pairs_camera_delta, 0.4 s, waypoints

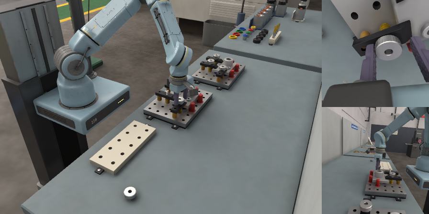R 65 -23 1072, 0 83 56, 66 -42 62, 48. Base. Camera 667, 0 -83 -56

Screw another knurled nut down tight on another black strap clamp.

position x=+11 y=+6 z=-8 rotation rx=+0.1 ry=-31.9 rz=-21.4
